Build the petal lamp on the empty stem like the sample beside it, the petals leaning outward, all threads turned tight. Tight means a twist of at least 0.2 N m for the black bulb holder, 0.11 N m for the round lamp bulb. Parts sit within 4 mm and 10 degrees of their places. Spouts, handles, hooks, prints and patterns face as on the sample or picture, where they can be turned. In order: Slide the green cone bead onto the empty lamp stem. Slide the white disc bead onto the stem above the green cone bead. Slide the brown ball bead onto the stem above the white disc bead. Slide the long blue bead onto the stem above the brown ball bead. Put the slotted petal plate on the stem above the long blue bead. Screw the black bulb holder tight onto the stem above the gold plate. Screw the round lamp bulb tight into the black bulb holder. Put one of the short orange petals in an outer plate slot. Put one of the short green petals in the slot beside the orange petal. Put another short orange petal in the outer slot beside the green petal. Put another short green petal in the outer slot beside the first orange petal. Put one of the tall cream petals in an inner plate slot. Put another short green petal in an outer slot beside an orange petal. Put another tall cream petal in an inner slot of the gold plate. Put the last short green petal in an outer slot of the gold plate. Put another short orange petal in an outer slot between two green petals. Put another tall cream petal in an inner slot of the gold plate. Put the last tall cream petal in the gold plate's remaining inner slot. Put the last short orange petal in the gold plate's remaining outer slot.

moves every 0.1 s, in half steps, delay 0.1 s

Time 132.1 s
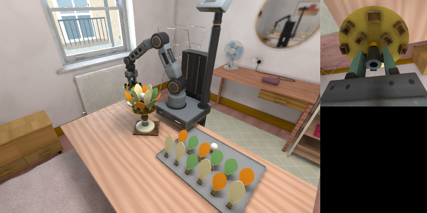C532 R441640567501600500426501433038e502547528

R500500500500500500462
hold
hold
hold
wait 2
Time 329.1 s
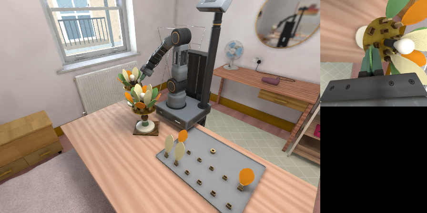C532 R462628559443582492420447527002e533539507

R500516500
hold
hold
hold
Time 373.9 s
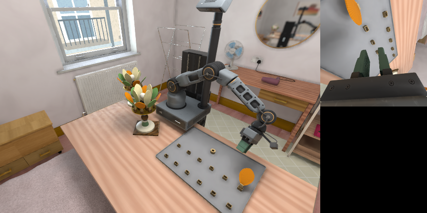C532 R604653381451580466434440454022e578583456

R539538448497476503500
R517534461499486502500
R499530474499492502500
R493522485
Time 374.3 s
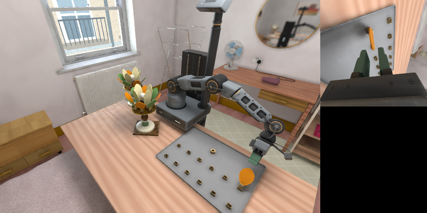C532 R611660371455579458443438446022e581595452

R494510493
hold
hold
hold
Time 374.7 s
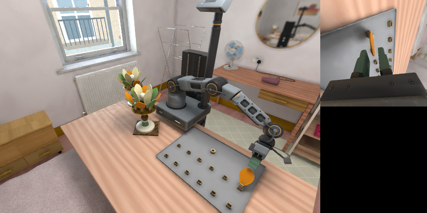C532 R610662369455578457444438445022e581595452

R495510496
R490522492499500497500
R483532487
R480536484
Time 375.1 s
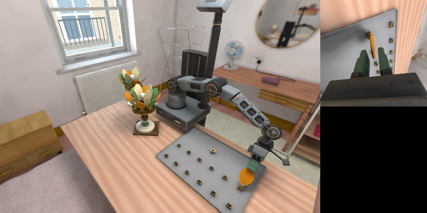C532 R608666368456579457443438446022e580597451

R479536482
R481532482500500500494
R486524486
R490518492
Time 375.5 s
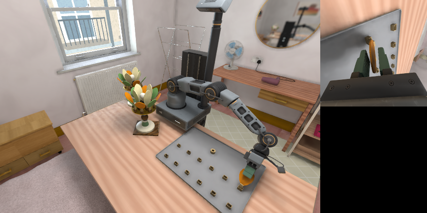C532 R604673364456579457443438446022e579602448

R495508496
R498502499498500499494
hold
R500500500500500500497
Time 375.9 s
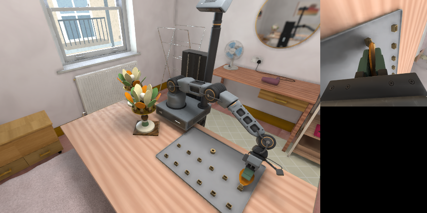C532 R604674364456578456443438446011e579603448

hold
R500500500500500500497
hold
hold
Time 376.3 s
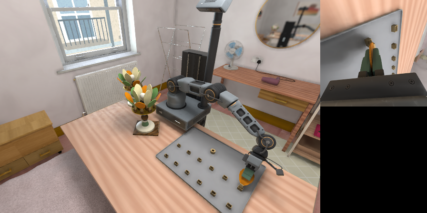C532 R604674364456578456443438446002e579603448

R500490500
R500482500
R501468503
R501460503
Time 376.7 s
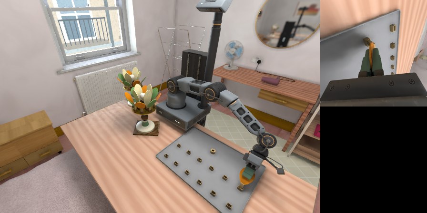C532 R604671364456578456443438446002e578600448

R496460505500502500500
R488464508497506501500
R468466518490514505500
R449464528483520506500
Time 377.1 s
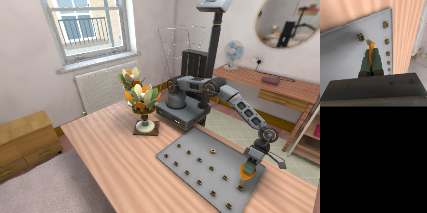C532 R601663366453576456441435451002e577592450

R435462536478524509500
R429460542475528510500
R428458544475528510500
R427456541475528510500
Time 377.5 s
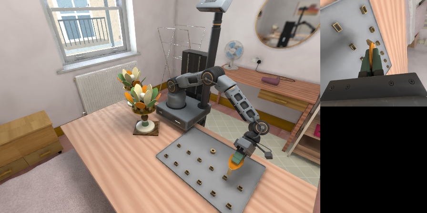C532 R586654374440565453438425476002e573578455

R427458541475530510500
R428458544476530508500
R428458544476530508500
R426458543475530510500
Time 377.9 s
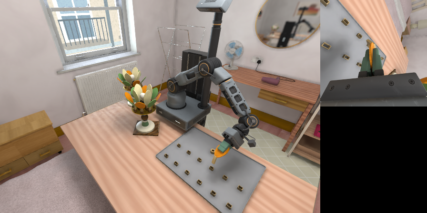C532 R570645384426552457441420503002e567568460

R426458543477530511500
R428458544477528511500
R428458544475528510500
R428458544475530510500
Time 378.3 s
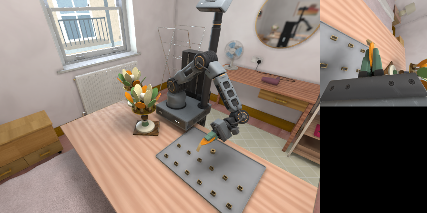C532 R555636393415540465450419530002e562561464

R430458544475530510500
R429458546475530510500
R429458546475530510500
R429458546475530510500
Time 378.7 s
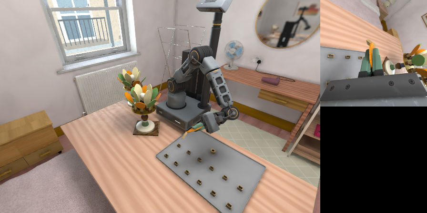C532 R539627403406528479465424555002e555555468

R432460545475528510500
R432460545475528510500
R434460546476528508500
R436462546476528508500
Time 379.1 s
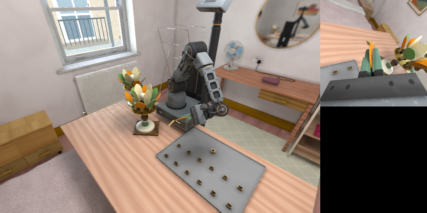C532 R524618413402519494483434574002e548550472

R438464547477530511500
R440464546477530511500
R442466547477528511500
R445468550475528510500
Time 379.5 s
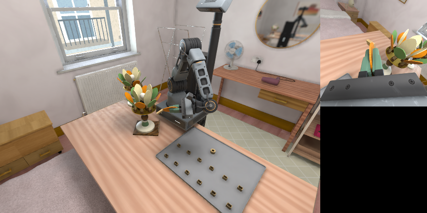C532 R511610423402513513505449586002e542547477

R448468549475528510500
R449470549478528509500
R451472550478528509500
R451472550477526511500
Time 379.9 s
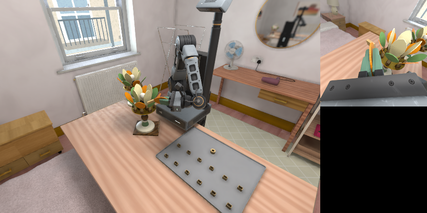C532 R499604434406510532526466590002e536544482

R454472549476526512500
R456474550477528511500
R460476551477528511500
R461478552477528511500
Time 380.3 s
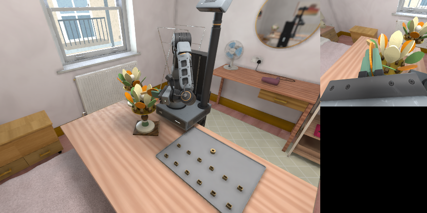C532 R489598445413510549547485587002e532542489

R463480552477528511500
R464480551477526511500
R466480551476526512500
R469482555476528512500
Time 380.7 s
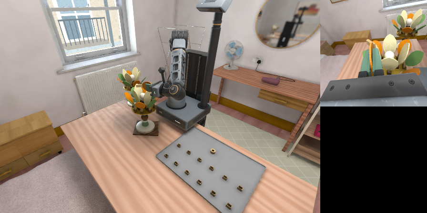C532 R481594457424513564565505576002e530540495

R471484553476528512500
R471484553477528511500
R474486552477526511500
R476488553476526512500
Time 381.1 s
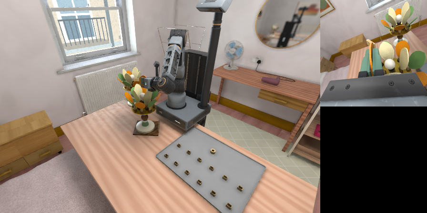C532 R475590469437520575578523558002e529540502

R478488554478528513500
R480488554478528513500
R482492555478528513500
R483492556476528512500
